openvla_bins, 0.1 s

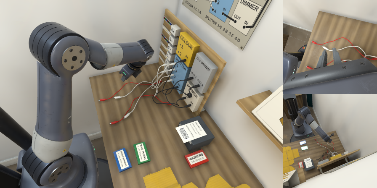R -81 -84 821, -39 38 84, 58 -61 54, 21. Base. Camera 719, 2 -65 -76

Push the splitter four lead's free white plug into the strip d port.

117 137 134 130 104 108 48 128 128 128
